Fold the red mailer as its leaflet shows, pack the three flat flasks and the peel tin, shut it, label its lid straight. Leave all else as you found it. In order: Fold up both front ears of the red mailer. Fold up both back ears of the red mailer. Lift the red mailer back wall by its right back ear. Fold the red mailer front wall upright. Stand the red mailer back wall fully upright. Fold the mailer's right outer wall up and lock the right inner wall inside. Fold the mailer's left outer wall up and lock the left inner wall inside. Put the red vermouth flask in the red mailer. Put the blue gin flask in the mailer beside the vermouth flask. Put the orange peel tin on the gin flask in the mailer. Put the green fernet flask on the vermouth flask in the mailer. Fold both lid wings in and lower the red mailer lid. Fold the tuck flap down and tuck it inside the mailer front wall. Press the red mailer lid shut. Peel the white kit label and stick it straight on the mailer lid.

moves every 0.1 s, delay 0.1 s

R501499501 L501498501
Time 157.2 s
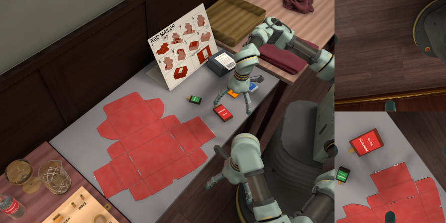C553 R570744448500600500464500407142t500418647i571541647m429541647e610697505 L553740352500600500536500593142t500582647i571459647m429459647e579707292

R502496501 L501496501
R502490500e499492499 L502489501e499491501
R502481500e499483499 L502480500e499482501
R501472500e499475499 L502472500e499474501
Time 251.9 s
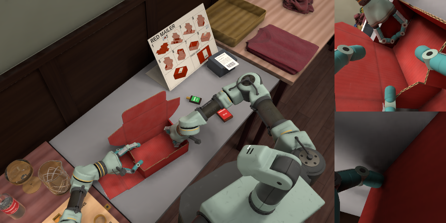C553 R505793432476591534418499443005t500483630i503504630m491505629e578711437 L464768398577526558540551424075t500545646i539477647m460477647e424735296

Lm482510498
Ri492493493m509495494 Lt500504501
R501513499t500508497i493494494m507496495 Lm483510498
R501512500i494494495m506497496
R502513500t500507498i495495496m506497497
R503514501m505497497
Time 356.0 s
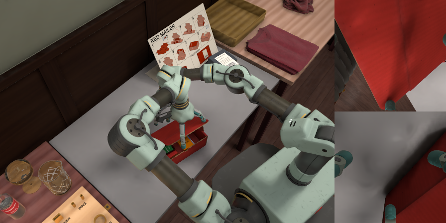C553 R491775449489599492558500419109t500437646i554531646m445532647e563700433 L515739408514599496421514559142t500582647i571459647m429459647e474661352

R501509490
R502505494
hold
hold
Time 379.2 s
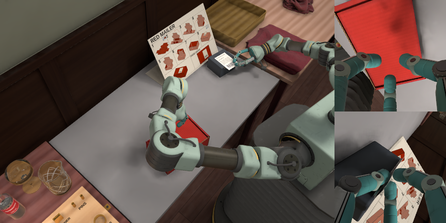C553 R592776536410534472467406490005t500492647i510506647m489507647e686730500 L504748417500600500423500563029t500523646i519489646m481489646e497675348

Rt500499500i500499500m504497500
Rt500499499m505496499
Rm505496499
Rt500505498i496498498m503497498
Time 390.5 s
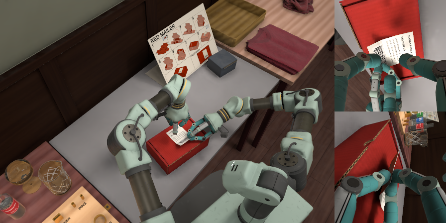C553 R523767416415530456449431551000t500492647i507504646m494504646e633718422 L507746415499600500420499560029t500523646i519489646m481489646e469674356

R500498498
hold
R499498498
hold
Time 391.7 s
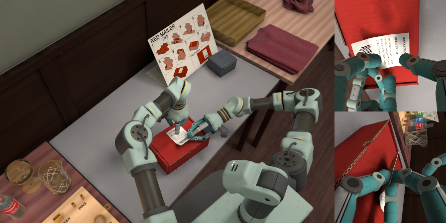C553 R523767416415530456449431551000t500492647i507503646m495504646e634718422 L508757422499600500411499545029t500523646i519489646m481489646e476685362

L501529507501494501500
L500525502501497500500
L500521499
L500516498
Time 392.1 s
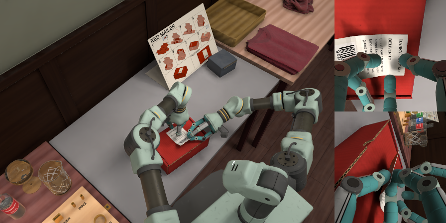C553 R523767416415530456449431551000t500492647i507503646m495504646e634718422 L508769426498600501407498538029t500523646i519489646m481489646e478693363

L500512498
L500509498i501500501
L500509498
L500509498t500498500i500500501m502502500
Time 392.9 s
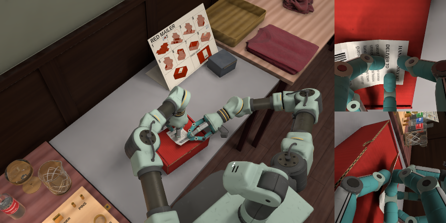C553 R523767416415530456449431551000t500492647i507503646m494504646e633718422 L507772426497600502407497537011t500515642i511494642m489493642e479695364

Rt500508496i496495497m506493495 Lt500510505i510494505m490494505
Rt500503499i498498499m502498499 L504504496t500513507
Rt500499500i501500500m499500500 Lt500515507m489494505
Rt500498500i502501500m498501500 Lt500515507i509495505m490494505
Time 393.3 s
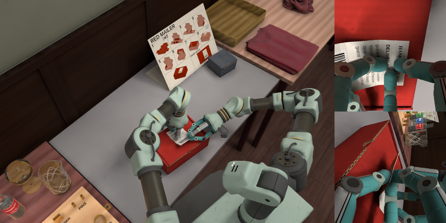C553 R524767416415530456449430551000t500492647i507504646m494505646e633718422 L508772426498600502407497537015t500516643i514492644m487492643e479695364

Rt500497500i503502500m497501500 Lt500515506i509495504m491494504
Rt500496500i504502500m496502500 Lt500516506i510494504m490494504
Rt500493499i504503500m494503500 Lt500517506i510493505m490494504
Rt500494499m495502500 Lt500517506i511492505m490494504
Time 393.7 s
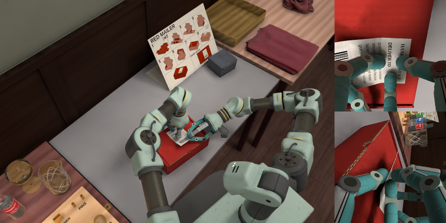C553 R523767416415530456449430551007t500488647i510505646m491506646e633718422 L508772426498600502407498538020t500518645i516492644m483490645e479695364

Rt500495498i502502500 Lt500518506i511491505m491494504
Lt500518505i512491505m491495504
Rt500499499 Li512490505
Lt500516504
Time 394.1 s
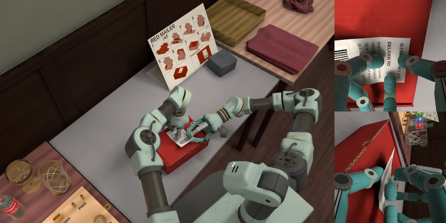C553 R523767416415530456449430551016t500482646i513507646m487508646e633718422 L508771426498600502407497538027t500523647i517491646m480488647e479694364

Rt500501500 L499510497499500500500i512490505
Li512490504
Lt500511503i512490504
Rt500502500 Lt500509503m495498502
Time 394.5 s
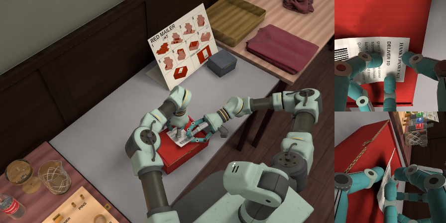C553 R523767416415530456449430551016t500483646i513507646m487508646e633718422 L508771426498600502407497537033t500527648i519490646m478487647e479694364

Lt500507502i512491504m496499502
R501498498t500502500 Lt500503501
R502497497 Lt500502501m497500502
R503496495t500501500 Lt500500501
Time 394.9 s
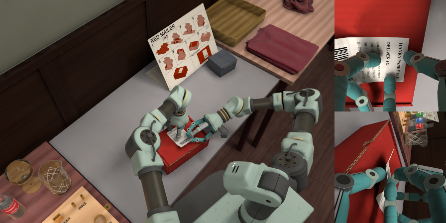C553 R524767416415530456449430550015t500484646i513508646m487508646e633718422 L508771426498600502407497537036t500529648i520488646m478486648e479694364

R505495493 Lt500499500i511492504m498501501
R507494491 Lt500498500m498502501
R508493490t500500501 Lt500497499m499503500
R511493489 Lt500497499m499504500
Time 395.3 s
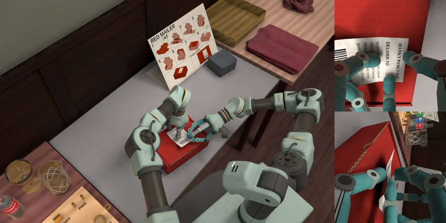C553 R525766414415530457449430550014t500486646i513508646m487508646e636717421 L508771426499600501407498537035t500527648i520487646m479485648e479694364

R513493491 Lt500498499i510495504
R513495493t500499500 Li509496504m498504501
R511496495 Li507499503m497503501
R508496495t500498499 Lt500499500
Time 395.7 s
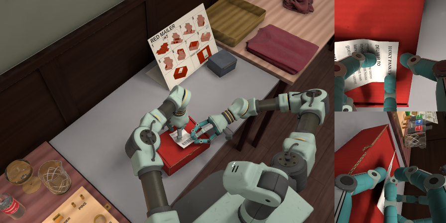C553 R528765412415530457449430550014t500485647i513508646m487508646e639716419 L509771426499600501407499537034t500524647i523482647m480489647e479695364

Li505502503
Li504504503
Rt500501500 L498510498t500498500i503505503
Rt500501500 Li504505503m498500501
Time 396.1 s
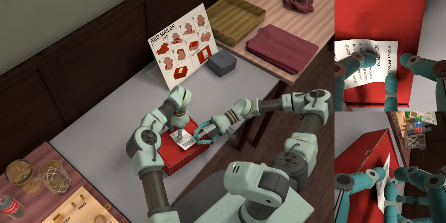C553 R531764411415530456449430551015t500484647i513508646m487508646e640715418 L509771425499600500407498537033t500523647i522483647m480491646e479695364

Li504506503
Li504506502m499498501
R499500500 Li503507502m500497501
R498501501 Li503508502
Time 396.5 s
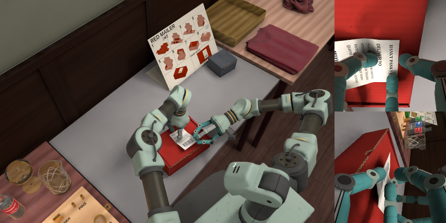C553 R530764411415530456449430551015t500485647i513508646m487508646e640715419 L509771425499600500407499537031t500522647i521484648m479492647e479695364

Li503509501m500496501
Lt500500499i502510501m500496501
Li502510501m500495501
Li502511500
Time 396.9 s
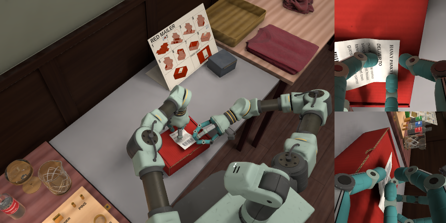C553 R530764412415530456449430551015t500485647i513508646m487508646e639716419 L509771425499600500407499537031t500522646i521485648m480491647e480695364

Lt500501500i501512500m500495501
hold
hold
Li500510500
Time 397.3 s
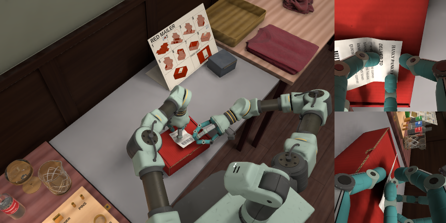C553 R530764412415530456449430551015t500485647i513508646m487508646e639716419 L509771425499600500407499537030t500522646i521488647m481489646e479695364

hold
hold
R502499499 Li500509500
R505499497
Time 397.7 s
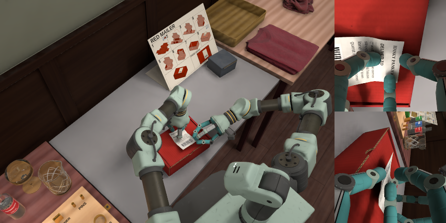C553 R530764411415530456449430551015t500485647i513508646m487508646e640716419 L509771425499600500407499537029t500523646i521489647m481488646e479695364

R509498495 Lm498497502
R512498494500501500500
R512498495
R509498496 Li500507500
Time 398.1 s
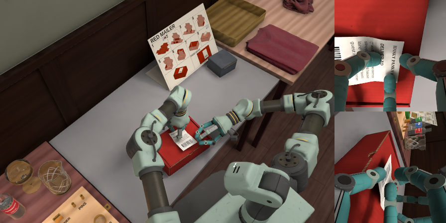C553 R534764410415530456449430551015t500485647i513508646m487508646e643714416 L509771425499600500407499537028t500523646i520490647m481488646e479695364

hold
R501499499 Li501504500m497498502
hold
Lt500500501i502501501m496500503
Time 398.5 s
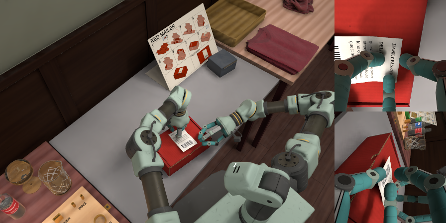C553 R535764409415530457449430551015t500485647i513508646m487508646e644714416 L509771426499600501407499537027t500522646i518494646m482487646e479695364

Li503500501
Lt500501501m495501503
Li503498501
R500499499 Li504498502m494502503
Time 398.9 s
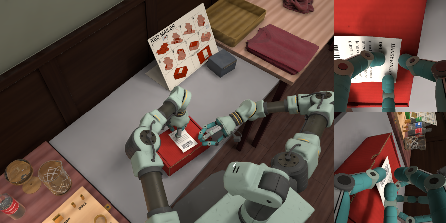C553 R535764409415530457449430551015t500485647i513508646m487508646e644714416 L509771426499600502407498537026t500521646i519494646m482486646e478695364

Lt500502501i504497502
Li504496502m493503503
Li504495502
Lt500503501i505494502m493504503
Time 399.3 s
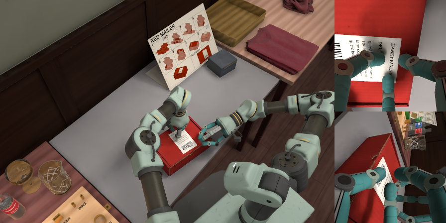C553 R536764409415530457449430551015t500485647i513508646m487508646e645714415 L509771426499600502407498538026t500521646i519494646m482486646e478695364

Li505493502m492504503
Li504493502m492505503
Li504492502
L497509498499498501500m491506503
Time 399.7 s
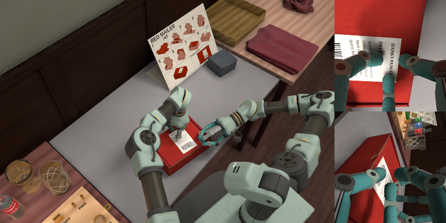C553 R536764409415530457449430551015t500485647i513508646m487508646e645714415 L509771426499600502407498538028t500522646i520491646m482487646e478695364

L497509498499497501500t500503501i503493502
L497509498499496501500m490506503
L497509498499496501500i503494502
L497509498499495501500t500504501
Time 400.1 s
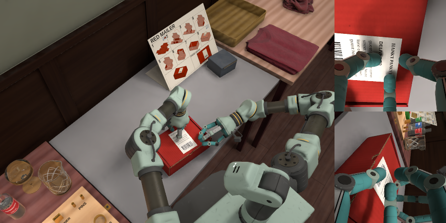C553 R536764409415530457449430551015t500485647i513508646m487508646e645714415 L509771426499600502406498534029t500522646i520488646m481490646e478695364

hold
Lt500503502
Li502496503m492501504
hold
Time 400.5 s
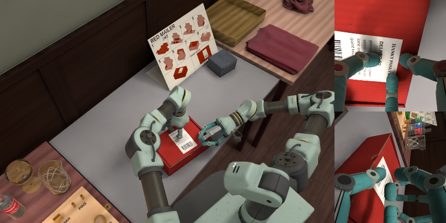C553 R535764409415530457449430551015t500485647i513508646m487508646e645714415 L509771426499600502405498531030t500523647i521487646m479492646e478695364

Li501497502
hold
R503498502502499500500t500491500i508504500m493504500 L498508498m493498503
R510496505504498499500t500483500i515509500m485508500 L498504498t500502500i501498501m493497502
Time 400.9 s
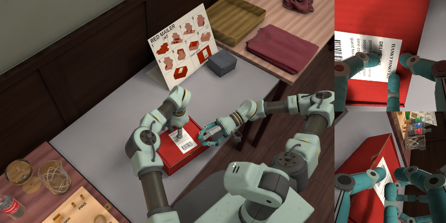C553 R536764409415530457449430551015t500484647i513508646m487508646e645713415 L509771426499600502405498531030t500523647i520487647m478494647e479695364

R519492510507497498500t500479500i519511500m481510500 L499500496
R529489514509495497500 L502495494i501499501m494496503
R536486517512493497500 L507493488500502501500t500499499i501500500m495496502
R539485519513492497500m497502500 L512494482500504501500t500498499i500502499
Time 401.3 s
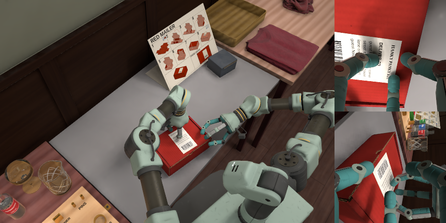C553 R543762414418536456445428542056t500463647i531518646m469518646e650709411 L509770425498600501405498531035t500525647i521485648m474492649e478693363

R537485518514492498500 L515496477500505500500i499503498m505497498
R533487516514493500500 L516498476500505500500i499503499m507499498
R526488515515494502500 L514502480500504500500
R521490513517495504500 L509507487m504500499
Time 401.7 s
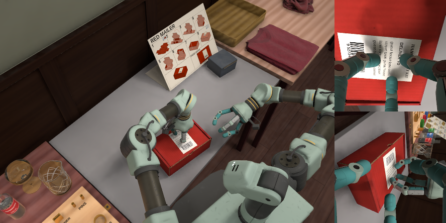C553 R557757420423546455441423523060t500462647i533519646m467519646e656705406 L514770417498600501407498537031t500523647i520488647m478488648e475690362

R518490512518495505500 L505510493500501500500
R517491511518495506500 L502510496
R516491511518495506500 L500508496
R516491511518495506500 L500508497t500499500
